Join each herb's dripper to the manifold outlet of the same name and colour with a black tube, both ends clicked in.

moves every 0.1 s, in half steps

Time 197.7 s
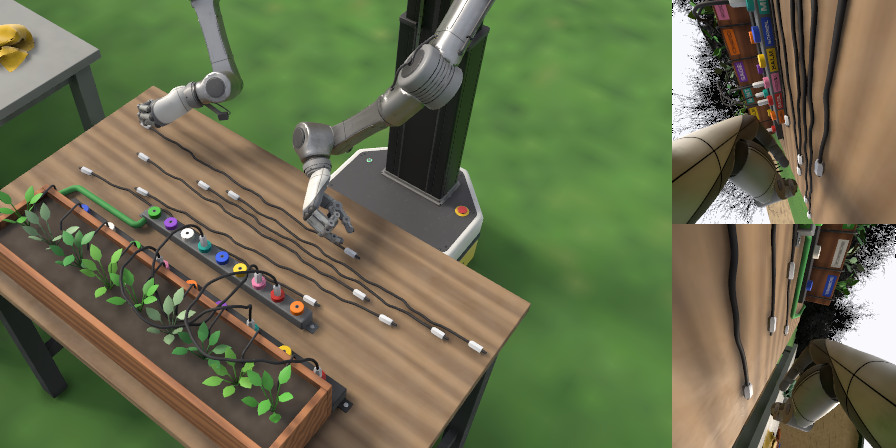C551 R381822605430545556439503421009t516533634i516569635m507547580r489543571e421739663 L508822506572545446561497579009t515468634i516432636m507453580r489456571e551736540

R485560516 L527558486
R489562513 L523560488
R496540505 L511540495
R501528502 L504528499
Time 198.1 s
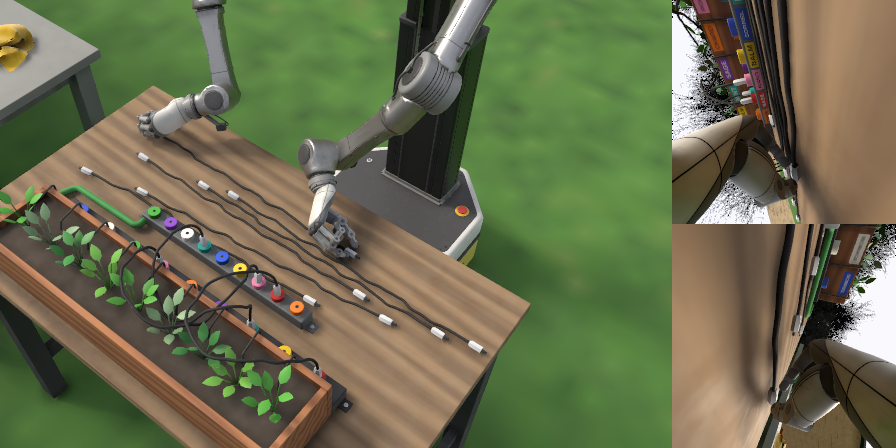C551 R378833607430544556439503421009t516533634i516569635m507547580r489543571e426746662 L511834504572544447561497579009t515468634i516432636m507453580r489456571e552744545

R501520502 L504520499
R503512500 L501512502
R502504499 L501506502
hold
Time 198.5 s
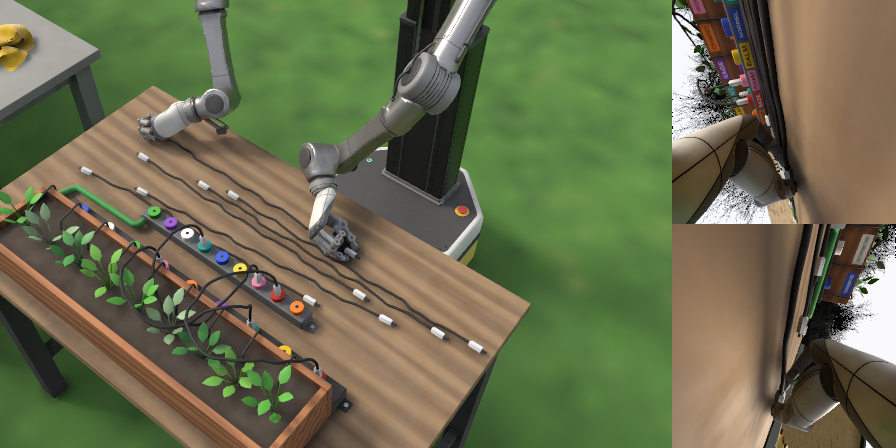C551 R378836607430544556439503421009t516533634i516568635m507547580r489543571e428748661 L511836504572544446561497579009t515468634i516431636m507453580r489456571e552746547

Li500500499
R503502500i500501500
Rt500503500i500497500 Lt501496500i501505500
Rt501504500i501496500 Lt501495500i501504500
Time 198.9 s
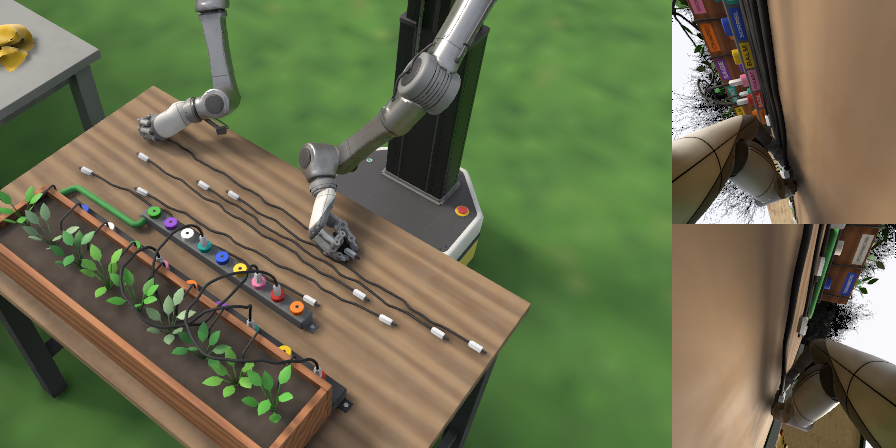C551 R378836607430544556439503421007t516534634i516568635m507547580r489543571e428749661 L511836504572544446561498579007t516466634i516432636m507453580r489456571e551747547

Rt501504500 Lt501495500i501505500
Rt501504500i501494500 Lt501495500i501507500
Rt501504500 Lt500497500
Rt500504499i501494498 Lt500495498i501507497
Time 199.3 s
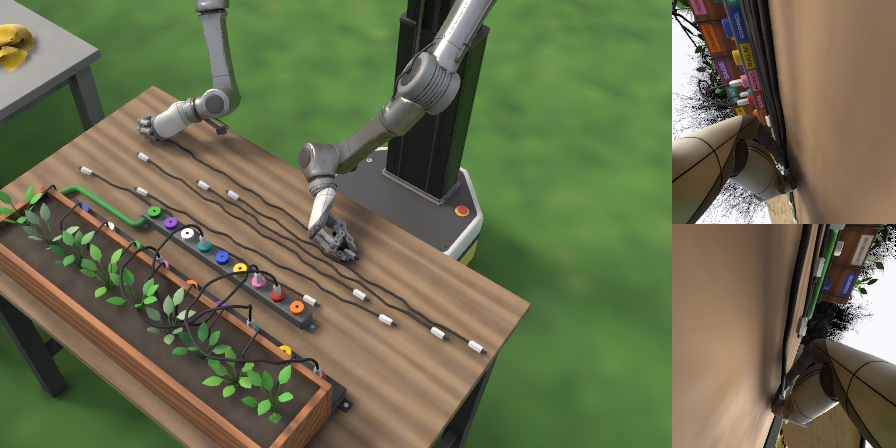C551 R378835607430544556439503421004t516537635i516566637m507547580r489543571e428748661 L511836504572544446561498579003t516463635i516434637m507453580r489456571e551747547

Rt501514495i503484494m500500498r500500497 Lt501484494i503517493m500500497r500500497
Rt503524490i505475489m500500496 Lt503474490i505527488
R506496501t503526489i506472487r500500497 L502498503t503474489i506530487m500500496r500500497
R510488500t503525489i504471487m500500497r500500497e492488496 L502486506t503475489m500500497r500500497e494486492
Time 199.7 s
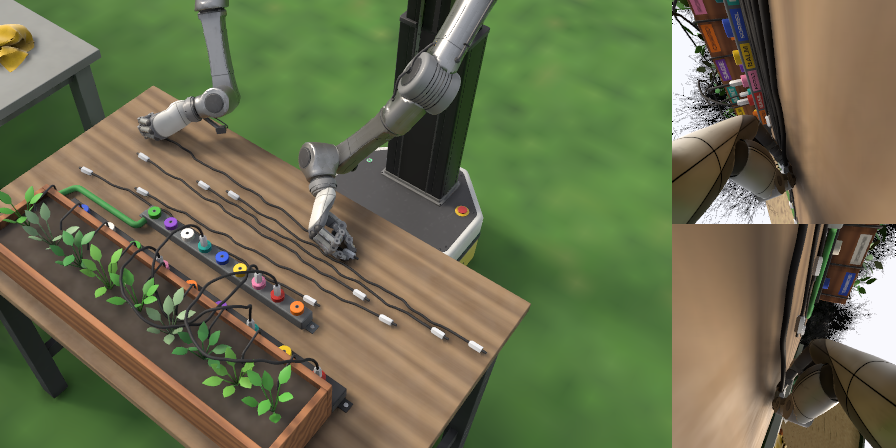C551 R379835607430544556439503421000t517539633i517564635m507547576r489543568e428748661 L511835504572544446561497579000t517460634i517435636m507453576r489456568e551746547

R512474499t502525489m500500497r500500497 L498470507t502475490m500500497r500500497
R511450495t502523491i505475490m500500497r500500497 L493450508t502477491i505526489m500500497r500500497
R514448495t501516495i503483494m500500497r500501497 L494450512t502479492i505524490m500500497r500500497
R512456496t500512496i502486495m500500497r500501497 L496456508t502482493i504520492m500500497r500499497
